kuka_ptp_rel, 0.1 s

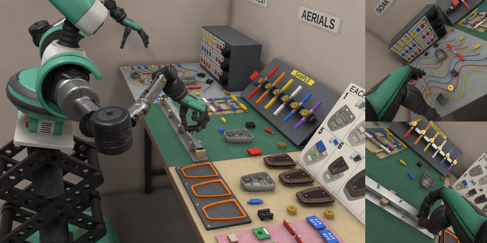R joints 90 78 -69 137 62 -77 60, 464 -222 77, 0 1 -100, 100 1 0, 26, tips 16 27 125, 24 68 125, 7 68 125, -10 43 56, -22 42 50. L joints 110 113 -73 115 96 -75 2, 398 502 173, 0 0 -100, -100 0 0, 96, tips 15 12 123, 21 -106 124, 4 -106 125, -13 -107 122, -28 -104 102. Torso joints 156. Base. Camera 64 -1384 670, 27 86 -42, 96 -28 4

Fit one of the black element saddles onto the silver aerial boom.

R: PTP_REL {A1 -0.13, A2 0.11, A3 -0.06, A4 0.19, A5 -0.17, A6 0.08, A7 0.14}
R: GRIP(11.2)
